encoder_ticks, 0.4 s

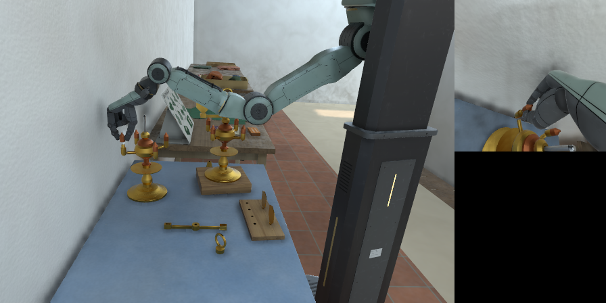R joints -79 49 66 -10 -78 15, 254 769 241, 2 3 -100, 46 89 3, 3, tips 19 41 148, 21 73 150, 8 54 75, -14 51 68. Torso joints 654. Base. Camera -868 773 602, 89 -31 -35, -31 -95 5
1155,2610,2802,1931,1160,2215,3,19,41,148,21,73,150,8,54,75,-14,51,68,654,0,0,2048

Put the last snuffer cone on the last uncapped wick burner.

1154,2585,2807,1930,1189,2222,0,20,53,145,23,62,146,8,54,76,-14,51,68,654,0,0,2048
